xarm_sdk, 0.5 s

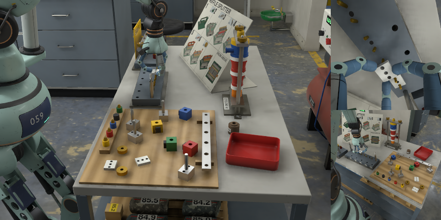R 312 398 59, -3 0 -100, -74 68 2, 34, tips 0 -27 133, 17 11 130, -24 15 133. Base. Camera 861 -841 634, -34 81 -48, 93 37 -3
arm.set_servo_cartesian([312.5, 397.5, 59.2, 178.9, -1.0, -132.6])
arm.set_gripper_position(205)
arm.move_thumb(0.0, -26.7, 133.3)
arm.move_index(16.9, 10.7, 130.4)
arm.move_middle(-24.2, 15.2, 133.4)
base.move(0.0, 0.0, 0.0)

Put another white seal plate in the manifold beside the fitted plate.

arm.set_servo_cartesian([312.4, 397.3, 42.7, 178.6, -1.3, -132.5])
arm.set_gripper_position(117)
arm.move_thumb(0.0, -18.9, 129.1)
arm.move_index(16.7, 10.7, 130.6)
arm.move_middle(-16.6, 4.8, 128.1)
base.move(0.0, -0.1, 0.0)
